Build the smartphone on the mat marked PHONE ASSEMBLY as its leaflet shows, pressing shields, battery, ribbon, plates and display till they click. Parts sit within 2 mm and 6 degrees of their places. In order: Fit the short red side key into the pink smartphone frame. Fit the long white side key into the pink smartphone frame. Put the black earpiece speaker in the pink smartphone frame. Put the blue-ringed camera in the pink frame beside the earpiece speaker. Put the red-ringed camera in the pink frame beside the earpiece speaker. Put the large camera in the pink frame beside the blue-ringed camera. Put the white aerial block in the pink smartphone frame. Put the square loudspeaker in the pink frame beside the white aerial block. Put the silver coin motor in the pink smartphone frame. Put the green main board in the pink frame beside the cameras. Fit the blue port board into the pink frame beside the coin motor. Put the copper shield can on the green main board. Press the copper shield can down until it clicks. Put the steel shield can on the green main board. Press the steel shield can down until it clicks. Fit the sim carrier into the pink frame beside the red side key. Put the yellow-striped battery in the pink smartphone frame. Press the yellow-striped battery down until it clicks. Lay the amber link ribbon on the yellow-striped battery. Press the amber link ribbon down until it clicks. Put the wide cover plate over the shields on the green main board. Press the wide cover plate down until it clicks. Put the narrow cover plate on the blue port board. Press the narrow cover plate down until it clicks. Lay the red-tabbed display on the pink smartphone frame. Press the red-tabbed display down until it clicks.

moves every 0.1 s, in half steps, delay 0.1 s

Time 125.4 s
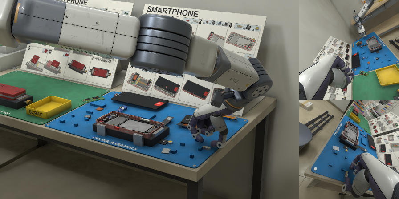C521 R539636526500600500428500569014t518527607i517567608m506543574r490540566l479539559e509554459 L430581622517598489407520530000t514461623i522452625m504451624r488449622l472447610e344556583

R500506500
R500510500
R497512501
R500508500
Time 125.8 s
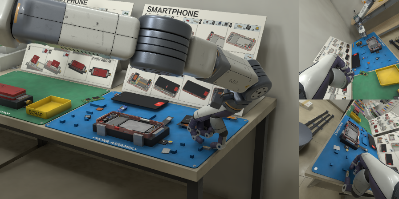C521 R539637526500600500428500570014t518527607i517567608m506543574r490540566l479539559e509555459 L430581622517598489407520530000t514461623i522452625m504451624r488449622l472447610e344556583

R500506500
R500506500
hold
hold
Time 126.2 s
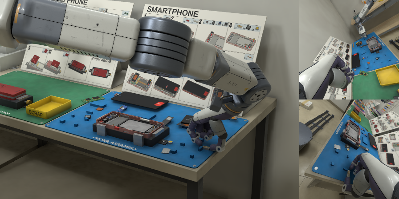C521 R538639526500600500428500570014t518527607i517567608m506543574r490540566l479539559e508555460 L430581622517598489407520530000t514461623i522452625m504451624r488449622l472447610e344556583

Rt500505500i501495500
hold
Ri501495500
Ri500495500
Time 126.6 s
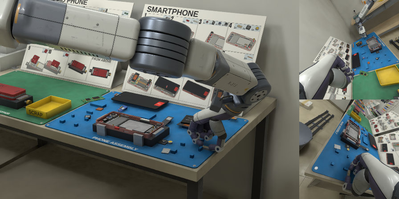C521 R538639526500600500428500570007t518531607i518563608m506543574r490540566l479539559e508555460 L430581622517598489407520530000t514461623i522452625m504451624r488449622l472447610e344556583

Rt500498499i500499499
Rt500500498i500497498m500500498r500500498l500500499
Rt500502498m500500497r500500497l501500497
Rt500503499i500496499m500500497r500500497
